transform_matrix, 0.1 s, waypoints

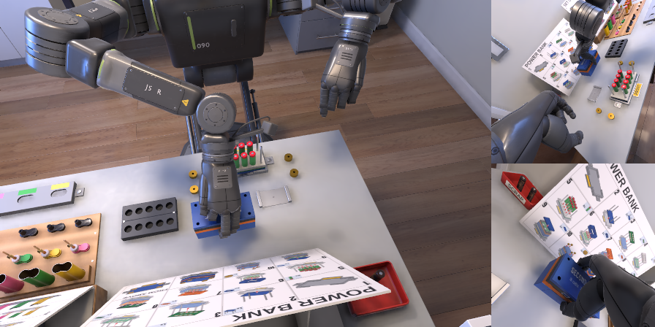R 606 -63 80, 1 -21 -98, 100 2 1, 52, tips 15 13 124, 24 81 125, 6 80 125, -10 40 59, -21 40 54. L 444 201 187, 0 0 -100, -84 54 0, 15, tips 15 -26 124, 15 -68 125, 6 -43 74, -10 -40 66, -21 -39 59. Base. Camera 899 -52 669, -57 8 -82, 19 98 -3
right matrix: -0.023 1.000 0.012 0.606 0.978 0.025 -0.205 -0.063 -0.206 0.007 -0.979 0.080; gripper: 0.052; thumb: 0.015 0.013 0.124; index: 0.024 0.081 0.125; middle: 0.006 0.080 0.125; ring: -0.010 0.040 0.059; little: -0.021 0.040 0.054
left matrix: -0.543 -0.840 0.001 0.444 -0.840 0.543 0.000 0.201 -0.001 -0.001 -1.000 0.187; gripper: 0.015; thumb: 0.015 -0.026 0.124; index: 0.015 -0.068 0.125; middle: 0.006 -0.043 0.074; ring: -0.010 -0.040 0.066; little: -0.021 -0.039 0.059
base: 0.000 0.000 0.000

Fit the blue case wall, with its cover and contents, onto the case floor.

right matrix: -0.031 0.999 0.011 0.604 0.978 0.032 -0.208 -0.062 -0.208 0.004 -0.978 0.103; gripper: 0.038; thumb: 0.017 0.042 0.118; index: 0.023 0.065 0.123; middle: 0.005 0.065 0.122; ring: -0.010 0.041 0.057; little: -0.021 0.041 0.052
left matrix: -0.543 -0.840 -0.003 0.443 -0.840 0.543 0.000 0.201 0.002 0.002 -1.000 0.187; gripper: 0.014; index: 0.015 -0.067 0.125
